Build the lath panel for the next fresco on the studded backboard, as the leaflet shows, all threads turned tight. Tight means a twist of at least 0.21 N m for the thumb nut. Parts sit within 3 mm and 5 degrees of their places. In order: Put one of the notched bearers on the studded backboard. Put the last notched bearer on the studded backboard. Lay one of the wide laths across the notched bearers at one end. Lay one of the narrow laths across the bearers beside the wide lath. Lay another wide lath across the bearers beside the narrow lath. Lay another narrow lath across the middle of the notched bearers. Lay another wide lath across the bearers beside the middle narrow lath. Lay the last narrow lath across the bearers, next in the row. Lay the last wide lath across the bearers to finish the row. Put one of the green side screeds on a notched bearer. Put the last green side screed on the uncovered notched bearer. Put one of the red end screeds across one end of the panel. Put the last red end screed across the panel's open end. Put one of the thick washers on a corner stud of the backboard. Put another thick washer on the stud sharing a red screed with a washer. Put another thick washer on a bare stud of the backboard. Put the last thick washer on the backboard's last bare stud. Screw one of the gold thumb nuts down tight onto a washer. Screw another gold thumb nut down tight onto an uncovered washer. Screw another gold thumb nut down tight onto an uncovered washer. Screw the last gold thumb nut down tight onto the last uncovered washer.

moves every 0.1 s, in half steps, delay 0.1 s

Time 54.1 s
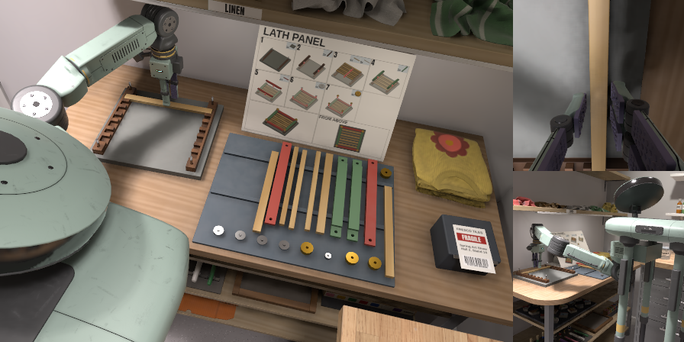C550 R456700481500600500520500598025e405655408

R573460468500530500500
R593480462501536502500
R601492457500540500500
R603500456500544500500
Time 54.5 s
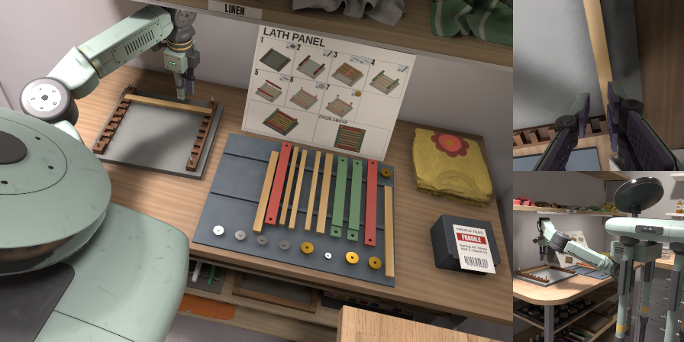C550 R473693474500600501543500590018e412651411

R601500457500544500500
R606500457500546500500
R605500455500548500500e560510525
R601502457499548498500
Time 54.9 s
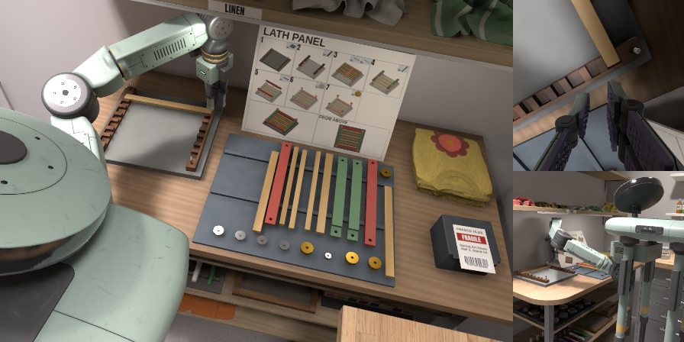C550 R492692466500600501567500574018e421651414

R603502456499550498500
R604500458500548500500
R604500458500548500500
R603500456500548500500
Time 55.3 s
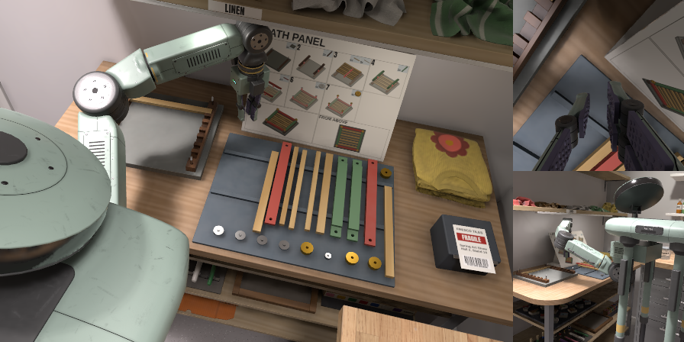C550 R517693455500600500591500542018e439653419

R603500456499546498500
R603500456499544498500
R599500457500542500500
R596502459500538500500
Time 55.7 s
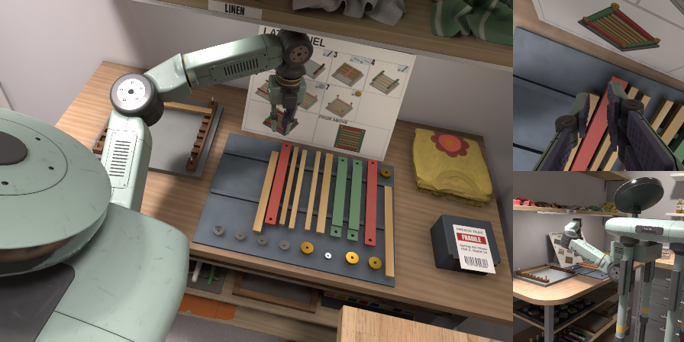C550 R537693447500600500599500512018e453654420

R589502464502532499500
R574506470501526497500
R560508473501522497500
R541512483500514500500
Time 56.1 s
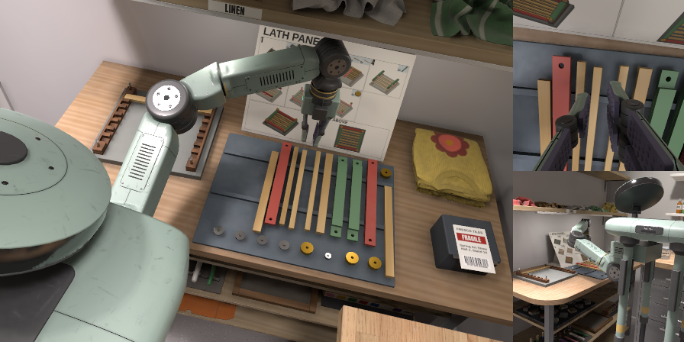C550 R557693438500600500599500485018e474656417

R522514491500508500500
R509512496
R502504499
hold
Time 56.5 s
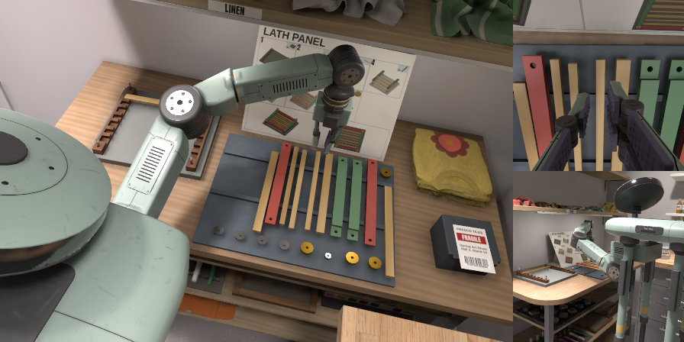C550 R561696436500600500598500480018e476657416

hold
R497506486
R494512470
R489516453
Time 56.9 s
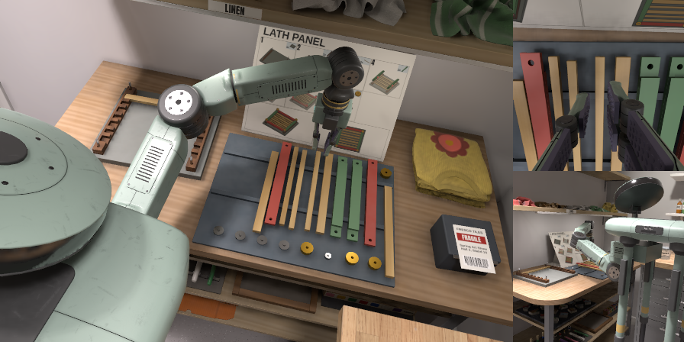C550 R561697433500600500598500480018e475657417

R488520440
R486528428
R484536424
R488540438
